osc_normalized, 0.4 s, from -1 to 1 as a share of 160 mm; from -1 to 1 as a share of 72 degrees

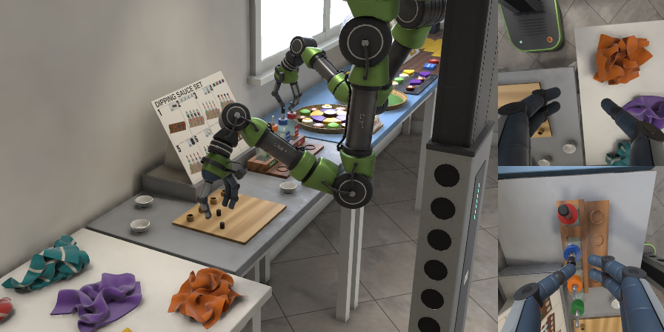R 603 -420 201, -3 -1 -100, -100 -3 3, 17, tips 0 -16 144, 12 18 146, -12 18 146. L 386 400 197, 0 0 -100, 17 99 0, 59, tips 0 38 145, 12 -38 146, -12 -38 146. Base. Camera -435 1652 968, 46 -79 -40, -87 -50 -1

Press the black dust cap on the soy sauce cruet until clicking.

[0.002, 0.000, -0.001, 0.000, 0.000, 0.000, 0.62, 0.000, -0.022, 0.011, 0.000, 0.000, 0.000, 0.000, 0.000, 0.000, 0.002, 0.001, -0.001, 0.000, 0.000, 0.000, 0.06, 0.000, 0.000, 0.000, 0.000, 0.000, 0.000, 0.000, 0.000, 0.000, 0.000, 0.000, 0.000]
